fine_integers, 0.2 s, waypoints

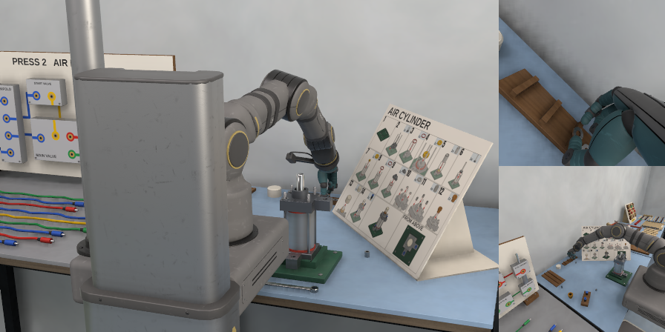R 697 -40 813, 0 0 -100, 100 -7 0, 10, tips 14 23 90, 15 56 91, 5 36 62. Base. Camera -1058 -487 1414, 90 34 -27, 35 -94 -2
69657,-4040,81310,22958,21441,54,1014,1429,2330,9028,1463,5556,9105,505,3650,6206,0,0,0

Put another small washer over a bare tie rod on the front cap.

69629,-4028,81159,22960,21444,-103,241,1427,2807,9074,1466,4870,9139,473,3661,6213,53,20,0
